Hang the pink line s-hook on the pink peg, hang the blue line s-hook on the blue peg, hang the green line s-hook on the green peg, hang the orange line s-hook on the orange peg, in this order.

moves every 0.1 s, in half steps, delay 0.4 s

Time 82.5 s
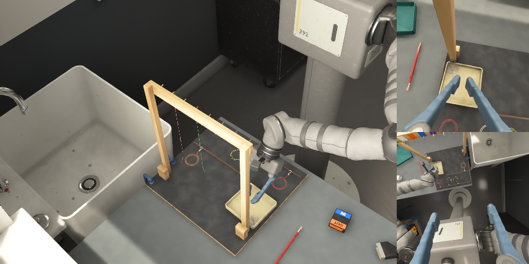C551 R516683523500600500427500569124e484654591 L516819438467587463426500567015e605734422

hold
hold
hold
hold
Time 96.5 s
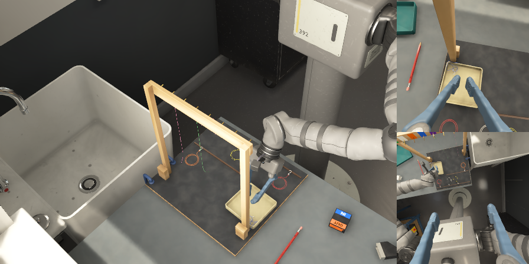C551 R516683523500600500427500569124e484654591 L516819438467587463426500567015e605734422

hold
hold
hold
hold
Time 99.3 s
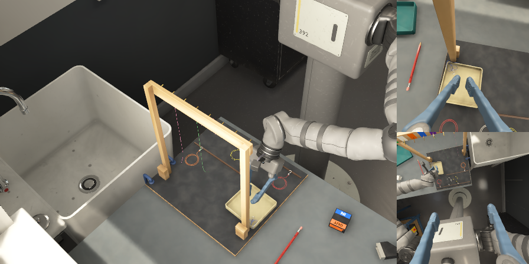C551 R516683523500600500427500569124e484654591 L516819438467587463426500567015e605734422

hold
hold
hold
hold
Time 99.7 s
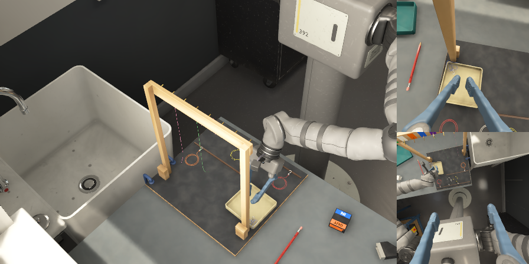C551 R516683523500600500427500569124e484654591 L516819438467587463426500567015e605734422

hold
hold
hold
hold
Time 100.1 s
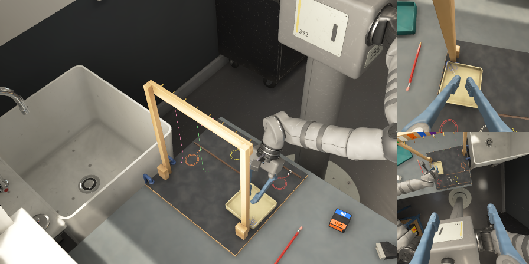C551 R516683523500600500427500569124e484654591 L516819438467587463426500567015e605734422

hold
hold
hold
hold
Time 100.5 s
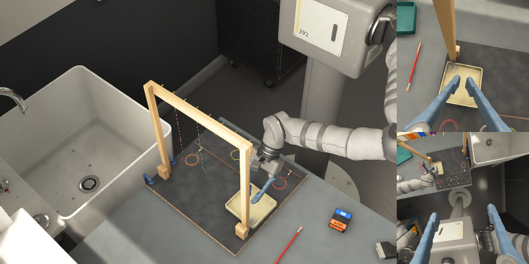C551 R516683523500600500427500569124e484654591 L516819438467587463426500567015e605734422

hold
hold
hold
hold
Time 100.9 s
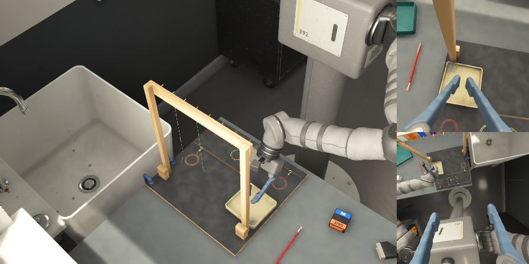C551 R516683523500600500427500569124e484654591 L516819438467587463426500567015e605734422

hold
hold
hold
hold
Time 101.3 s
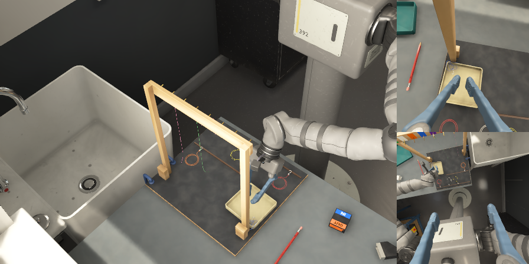C551 R516683523500600500427500569124e484654591 L516819438467587463426500567015e605734422

hold
hold
hold
hold
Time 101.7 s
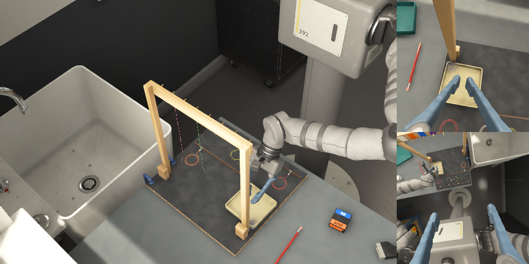C551 R516683523500600500427500569124e484654591 L516819438467587463426500567015e605734422

hold
hold
hold
hold
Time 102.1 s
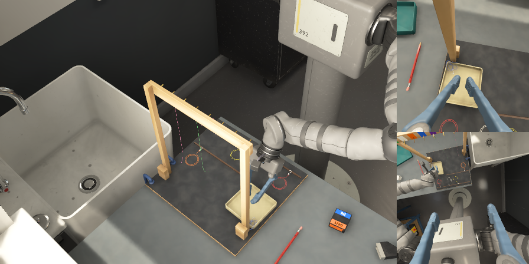C551 R516683523500600500427500569124e484654591 L516819438467587463426500567015e605734422

hold
hold
hold
hold
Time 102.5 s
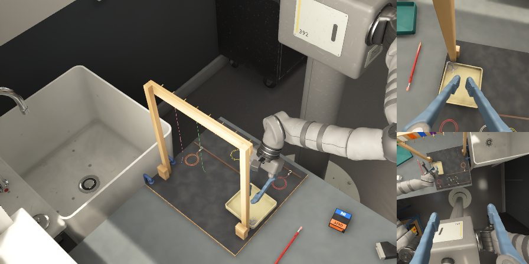C551 R516683523500600500427500569124e484654591 L516819438467587463426500567015e605734422

hold
hold
hold
hold
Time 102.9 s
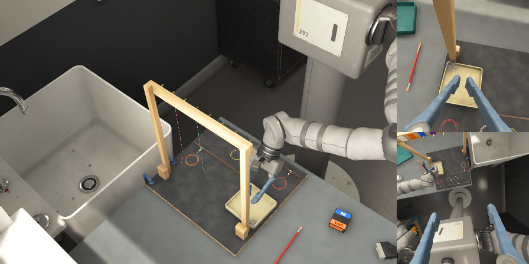C551 R516683523500600500427500569124e484654591 L516819438467587463426500567015e605734422

hold
hold
L504506487495500505497
L508512475490500509500
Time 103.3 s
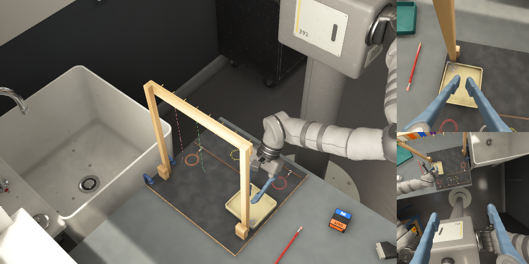C551 R516683523500600500427500569124e484654591 L516819438467587463426500567015e605734422

L514518464486500512500e529518495
L513520458485500514500
L512522455485500514500
L510524455485500514500
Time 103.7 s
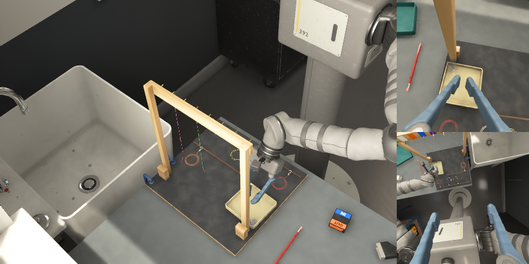C551 R516683523500600500427500569124e484654591 L516820437466586462426500567015e605734422

L502522462488500510500
L495522469
L490518476
L489516482
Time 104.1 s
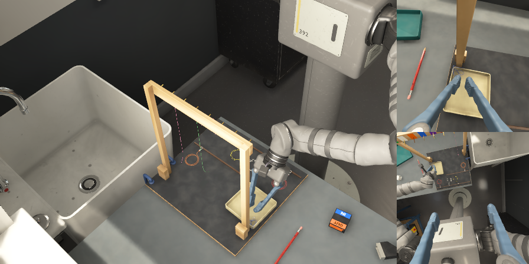C551 R516683523500600500427500569124e484654591 L518823430460580456426500567012e610737421

L492512488
hold
hold
hold
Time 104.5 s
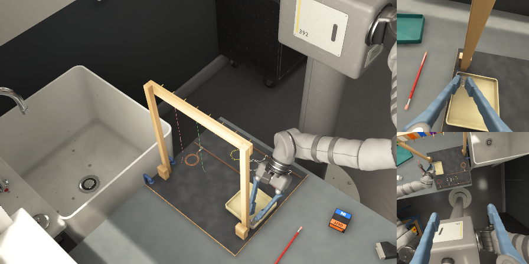C551 R516683523500600500427500569124e484654591 L517826425457577452426500567011e612741421

hold
hold
hold
hold
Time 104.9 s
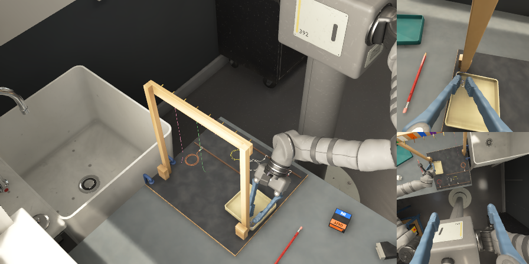C551 R516683523500600500427500569124e484654591 L517827424457577452426500567011e612741421

hold
hold
hold
hold
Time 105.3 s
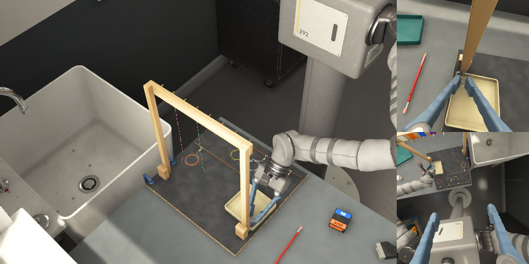C551 R516683523500600500427500569124e484654591 L517827424457577452426501567011e612741421

hold
hold
hold
hold
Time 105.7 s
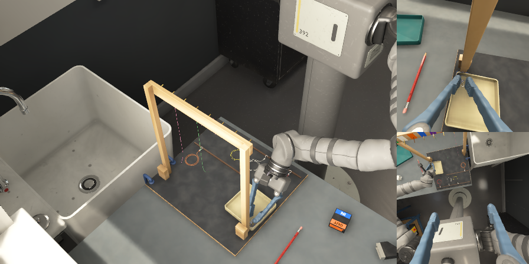C551 R516683523500600500427500569124e484654591 L517827424457577452426501567011e612741421

hold
hold
hold
hold
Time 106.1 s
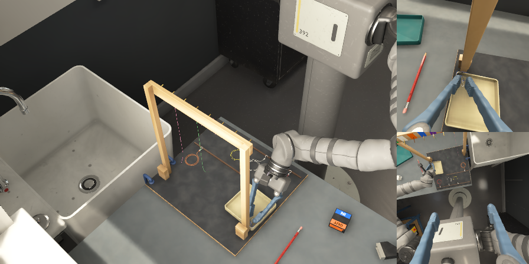C551 R516683523500600500427500569124e484654591 L517827424457577452426501567012e612741421

hold
hold
hold
L500506500
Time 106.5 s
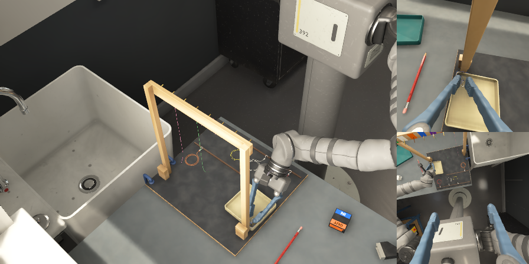C551 R516683523500600500427500569124e484654591 L517827424457577452426501567012e612741421

hold
hold
hold
hold
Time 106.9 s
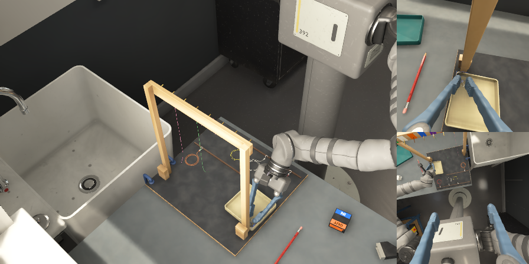C551 R516683523500600500427500569124e484654591 L517827424457577452426501567012e612741421

hold
hold
hold
hold
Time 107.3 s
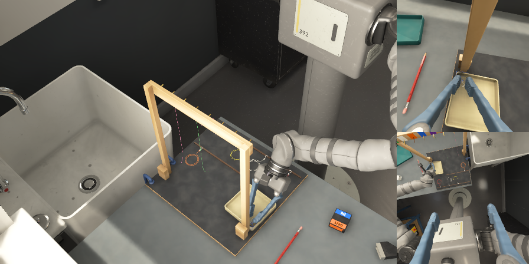C551 R516683523500600500427500569124e484654591 L517827424457577452426501567012e612741421

hold
hold
hold
hold
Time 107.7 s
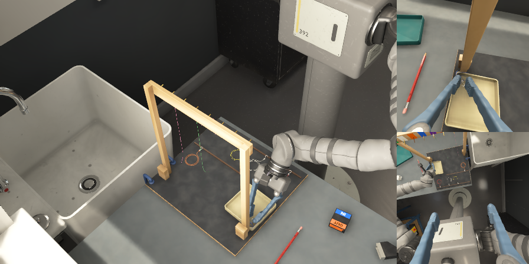C551 R516683523500600500427500569124e484654591 L516827424457577452426501567012e612741421

hold
hold
hold
hold
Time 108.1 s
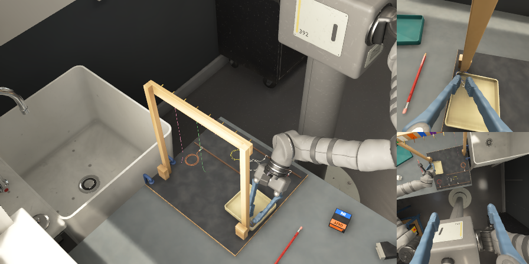C551 R516683523500600500427500569124e484654591 L516827424457577452426501567012e612741421

hold
hold
hold
hold
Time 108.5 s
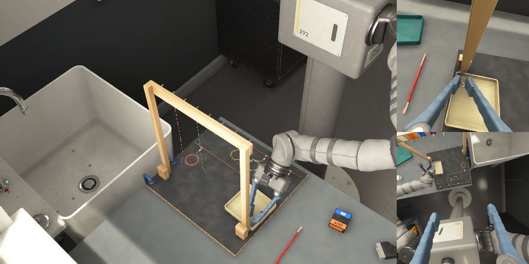C551 R516683523500600500427500569124e484654591 L516827424457577452426501567012e612741421

hold
hold
hold
hold
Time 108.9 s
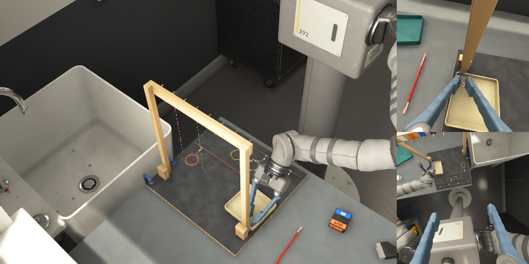C551 R516683523500600500427500569124e484654591 L516827424457577452426501567012e612741421

hold
hold
hold
hold
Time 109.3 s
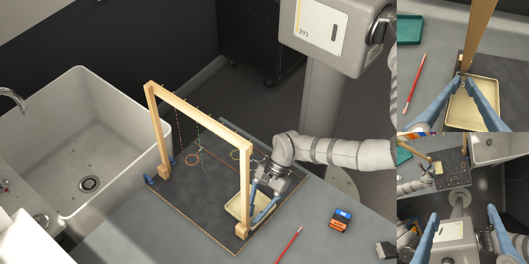C551 R516683523500600500427500569124e484654591 L516827424457577452426501567012e612741421

hold
hold
hold
hold
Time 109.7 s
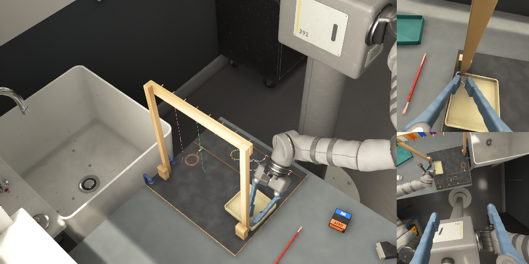C551 R516683523500600500427500569124e484654591 L516827424457577452426501567012e612741421

hold
hold
hold
hold
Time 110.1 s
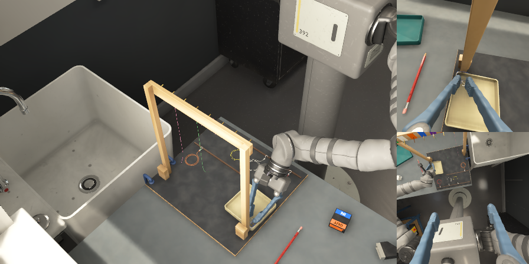C551 R516683523500600500427500569124e484654591 L516827424457577452426501567012e612741421

hold
hold
hold
hold
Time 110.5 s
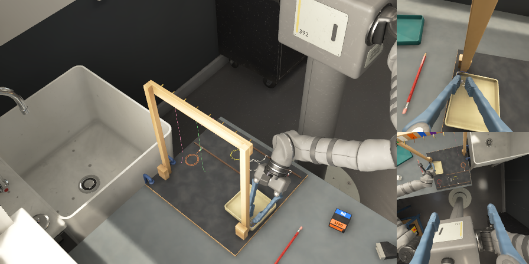C551 R516683523500600500427500569124e484654591 L516827424457577452426501567012e612741421

hold
hold
hold
hold
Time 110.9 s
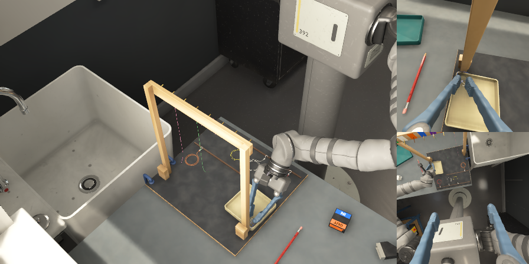C551 R516683523500600500427500569124e484654591 L516827424457577452426501567012e612741421

hold
hold
hold
hold
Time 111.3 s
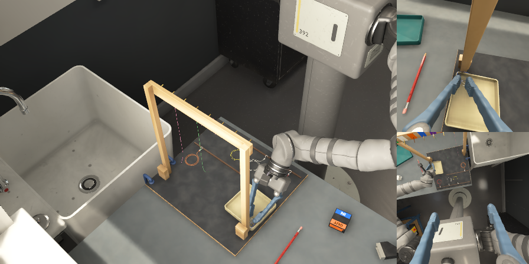C551 R516683523500600500427500569124e484654591 L516827424457577452426501567012e612741421

hold
hold
hold
hold
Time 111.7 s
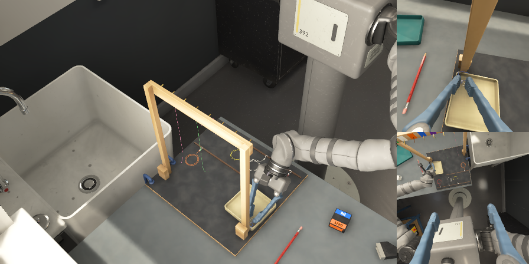C551 R516683523500600500427500569124e484654591 L516827424457577452426501567012e612741421

hold
hold
hold
hold
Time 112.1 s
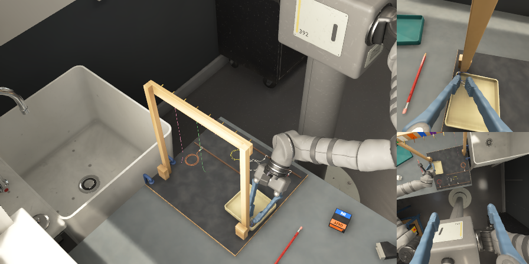C551 R516683523500600500427500569124e484654591 L516827424457577452426501567012e612741421

hold
hold
hold
hold
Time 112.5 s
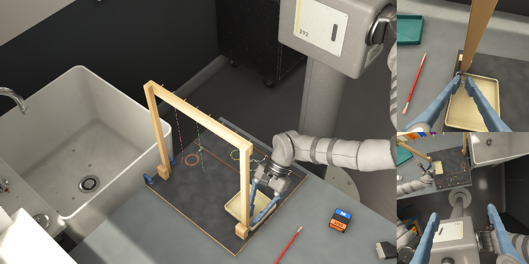C551 R516683523500600500427500569124e484654591 L516827424457577452426501567012e612741421

hold
hold
hold
hold
